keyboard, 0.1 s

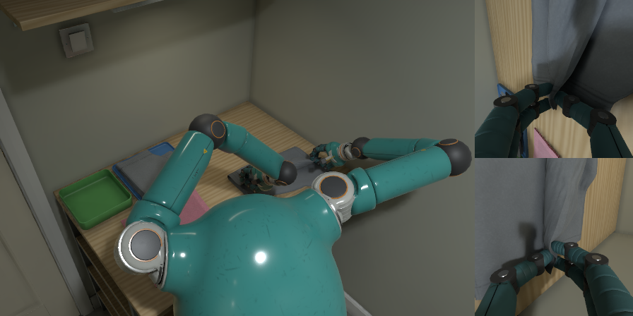R 333 980 1084, -44 71 55, -45 -70 55, 0, tips 0 -9 145, 12 3 147, -12 4 147. L 73 979 958, -43 71 55, 44 70 -56, 0, tips 0 8 145, 12 -9 147, -12 -8 147. Base. Camera 1820, 3 67 74, 100 -4 0

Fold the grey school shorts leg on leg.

R> d1 s1 L> d1 s1
